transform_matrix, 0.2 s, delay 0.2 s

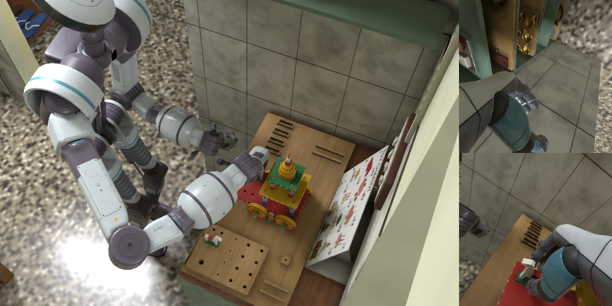R 586 -26 966, 1 3 -100, 19 98 3, 21, tips 21 36 153, 34 78 155, 9 78 154. L 332 275 711, -44 83 -34, -71 -9 70, 56, tips 22 -19 153, 30 -96 155, 6 -96 154. Base. Camera 834 -949 2585, -19 50 -84, 95 31 -3
right matrix: -0.982 0.191 0.005 0.586 0.191 0.981 0.029 -0.026 0.000 0.029 -1.000 0.966; gripper: 0.021; thumb: 0.021 0.036 0.153; index: 0.034 0.078 0.155; middle: 0.009 0.078 0.154
left matrix: -0.548 -0.712 -0.439 0.332 -0.550 -0.089 0.830 0.275 -0.630 0.696 -0.343 0.711; gripper: 0.056; thumb: 0.022 -0.019 0.153; index: 0.030 -0.096 0.155; middle: 0.006 -0.096 0.154
base: 0.000 0.000 0.000

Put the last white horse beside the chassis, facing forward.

right matrix: -0.982 0.191 0.005 0.586 0.191 0.981 0.029 -0.026 0.000 0.030 -1.000 0.990; thumb: 0.021 0.037 0.153; index: 0.034 0.079 0.155
left thumb: 0.022 -0.020 0.153
